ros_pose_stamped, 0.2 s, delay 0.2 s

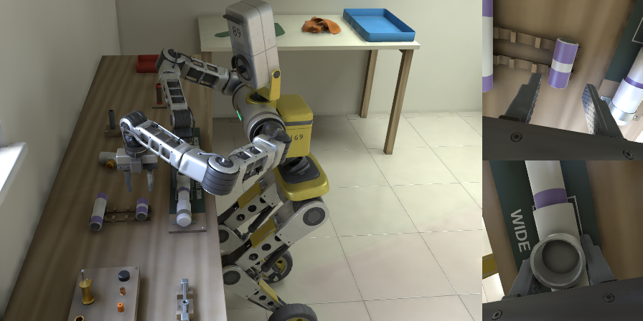R 320 138 32, 3 34 -94, 100 -9 0, 41. L 455 244 105, 0 0 -100, -100 9 0, 49. Base. Camera 427 1507 953, -18 -83 -52, -98 20 2
right_pose: {position: {x: 0.3198, y: 0.1382, z: 0.0318}, orientation: {x: -0.729, y: -0.663, z: -0.127, w: 0.118}}
right_gripper: {position: 0.0409}
left_pose: {position: {x: 0.4554, y: 0.2439, z: 0.1053}, orientation: {x: -0.673, y: 0.740, z: 0.000, w: 0.000}}
left_gripper: {position: 0.0492}
base: {forward: 0.0000, left: 0.0000, turn_left: 0.000}

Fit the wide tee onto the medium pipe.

right_pose: {position: {x: 0.3198, y: 0.1638, z: 0.0405}, orientation: {x: -0.720, y: -0.663, z: -0.150, w: 0.140}}
right_gripper: {position: 0.0309}
left_pose: {position: {x: 0.4552, y: 0.2439, z: 0.1051}, orientation: {x: -0.673, y: 0.740, z: 0.000, w: 0.000}}
base: {forward: 0.0000, left: -0.0006, turn_left: -0.001}
